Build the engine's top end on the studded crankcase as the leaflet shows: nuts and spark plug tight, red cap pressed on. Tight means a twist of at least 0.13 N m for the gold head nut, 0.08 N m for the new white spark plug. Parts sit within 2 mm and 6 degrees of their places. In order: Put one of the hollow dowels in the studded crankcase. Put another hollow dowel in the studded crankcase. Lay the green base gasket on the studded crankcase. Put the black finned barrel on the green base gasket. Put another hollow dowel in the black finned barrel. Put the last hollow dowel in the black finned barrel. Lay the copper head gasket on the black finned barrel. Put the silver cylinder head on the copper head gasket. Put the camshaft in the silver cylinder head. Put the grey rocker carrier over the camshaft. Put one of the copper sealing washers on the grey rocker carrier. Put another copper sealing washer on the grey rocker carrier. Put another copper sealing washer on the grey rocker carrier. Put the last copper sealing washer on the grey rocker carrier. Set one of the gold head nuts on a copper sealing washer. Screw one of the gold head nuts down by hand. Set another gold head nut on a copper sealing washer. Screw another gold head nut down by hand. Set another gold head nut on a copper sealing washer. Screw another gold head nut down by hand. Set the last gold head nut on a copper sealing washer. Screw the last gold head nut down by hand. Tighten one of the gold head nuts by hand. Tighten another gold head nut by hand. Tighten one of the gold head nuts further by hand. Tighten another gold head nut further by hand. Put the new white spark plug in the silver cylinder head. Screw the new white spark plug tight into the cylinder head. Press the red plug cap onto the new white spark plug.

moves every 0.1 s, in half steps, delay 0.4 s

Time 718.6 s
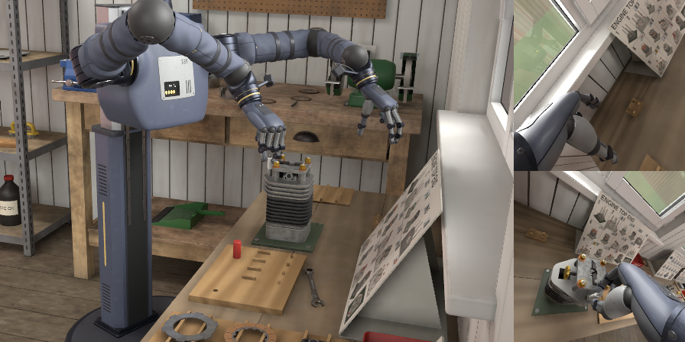C517 R515610622500600499585500448003t513534624i517559625m507545563r489543556l478542551e444529577 L588605671499600500426499568094t515508624i524399625m506399625r490459566l479461560e552554766

R500500497501438501500
R501500499503444500500
R501500499501446499500i501497499e487554472
R500500500501444499500e488596462
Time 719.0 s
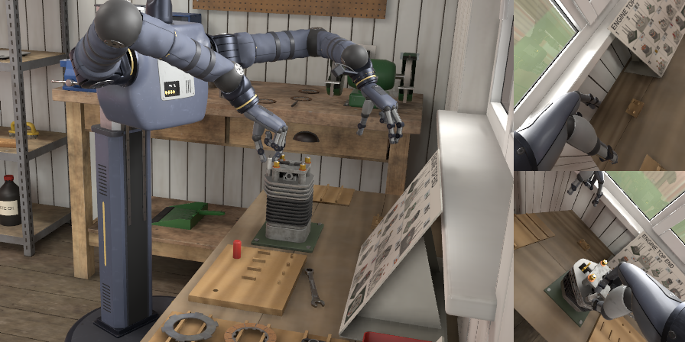C517 R515610623500600499599501511004t513534624i517560625m507545563r489543556l478542551e434528573 L588605671499600500426499568094t515508624i524399625m506399625r490459566l479461560e552553766

R499500499500434500500i500499500e495618466
R500500497500428500500e512622481
R500500500500444500500e518586495
R499502501500474500500
